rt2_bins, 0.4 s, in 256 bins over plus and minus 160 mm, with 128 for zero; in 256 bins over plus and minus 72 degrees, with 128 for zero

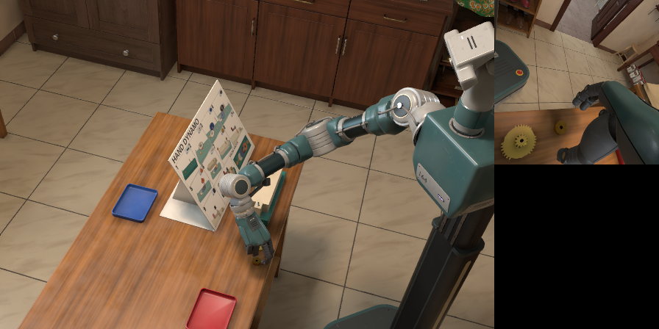R 462 -204 64, 1 -1 -100, -26 96 -1, 70, tips 15 4 125, 24 89 126, 6 89 125, -10 40 66, -22 39 59. Base. Camera 983 747 1481, -31 -64 -70, -92 39 6

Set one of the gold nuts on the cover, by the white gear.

0 128 129 120 128 128 128 97 128 134 128 128 121 128 128 121 128 128 128 128 128 128 128 128 128 128
